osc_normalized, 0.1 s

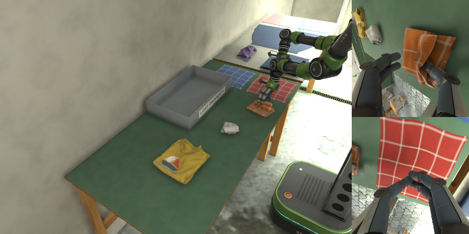R 487 -206 103, 8 16 -98, 36 -92 -12, 0, tips 0 -4 143, 12 5 146, -12 4 146. L 453 63 46, 11 70 -71, -11 -70 -71, 40, tips 0 30 146, 12 -28 147, -12 -28 146. Base. Camera 50 1399 1004, 49 -61 -62, -80 -60 -4

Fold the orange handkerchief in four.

[0.000, 0.000, 0.000, 0.000, 0.000, 0.000, 1.00, 0.000, 0.000, 0.000, 0.000, 0.000, 0.000, 0.000, 0.000, 0.000, -0.003, -0.008, 0.003, 0.000, 0.000, 0.000, 0.35, 0.000, 0.000, 0.000, 0.000, -0.008, 0.000, 0.000, 0.000, 0.000, 0.000, 0.000, 0.000]
